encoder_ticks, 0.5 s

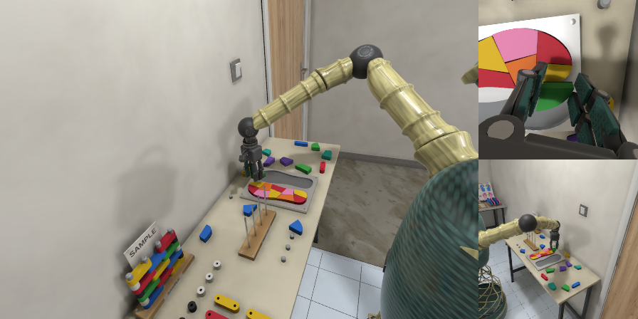R joints 128 35 42 100 -61 -65 -33, 765 -214 82, -1 0 -100, 98 -21 -1, 42. Torso joints 514. Base. Camera 209 487 730, 57 -63 -53, -79 -61 -12
3501,2448,2522,3186,1354,1314,1670,42,514,0,0,2048

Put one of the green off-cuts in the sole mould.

3479,2516,2539,3167,1308,1277,1347,40,514,0,0,2048
